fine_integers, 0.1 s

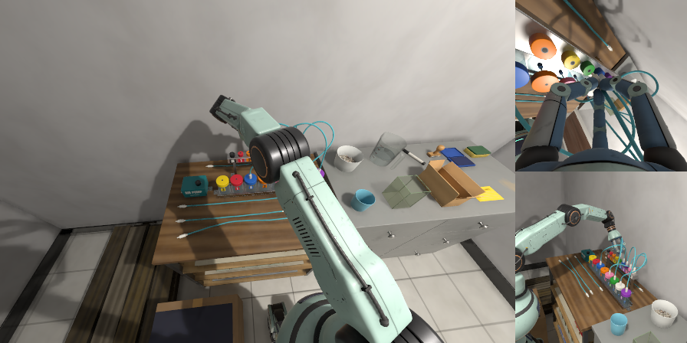R 665 112 1015, 16 -60 -79, 19 -76 62, 6, tips 0 -14 147, 9 1 143, -10 2 143. Base. Head -6 50. Camera 47 202 1552, 64 -7 -77, -11 -99 0
66507,11225,101469,24628,3061,1142,576,0,-1409,14652,868,147,14296,-963,154,14295,0,0,0,-1052,8718

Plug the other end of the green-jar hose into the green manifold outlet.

66473,11063,101040,25007,3125,1039,0,0,-1247,14579,-679,-110,13440,670,-243,13302,-13,0,0,-1059,8718
